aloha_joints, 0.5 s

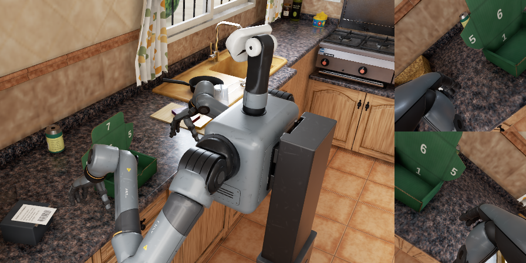R joints -1 39 -10 140 27 -99 35, 443 -251 1028, -15 0 -99, 99 -1 -15, 96, tips 17 -13 122, 29 106 123, 6 107 125, -18 107 121. L joints -1 50 -13 141 33 -92 43, 442 249 1025, -14 0 -99, -99 0 14, 96, tips 17 13 122, 29 -106 123, 6 -107 124, -18 -107 121. Torso joints 747. Base. Camera -345 917 1866, 46 -73 -50, -84 -55 4
[-0.022, 0.874, -0.219, 2.458, 0.574, -1.599, 0.746, 1.00, 0.017, 0.013, 0.122, 0.029, -0.106, 0.123, 0.006, -0.107, 0.124, -0.018, -0.107, 0.121, -0.010, 0.677, -0.182, 2.437, 0.472, -1.720, 0.613, 1.00, 0.017, -0.013, 0.122, 0.029, 0.106, 0.123, 0.006, 0.107, 0.125, -0.018, 0.107, 0.121, 0.747, 0.000, 0.000, 0.000]

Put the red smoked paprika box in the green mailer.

[-0.031, 0.879, -0.205, 2.470, 0.601, -1.537, 0.667, 1.00, 0.017, 0.013, 0.122, 0.029, -0.106, 0.123, 0.006, -0.108, 0.124, -0.018, -0.107, 0.121, -0.055, 0.706, -0.015, 2.341, 0.575, -1.619, 0.460, 0.88, 0.017, -0.001, 0.124, 0.028, 0.095, 0.125, 0.006, 0.095, 0.125, -0.017, 0.096, 0.121, 0.747, 0.000, 0.000, 0.000]
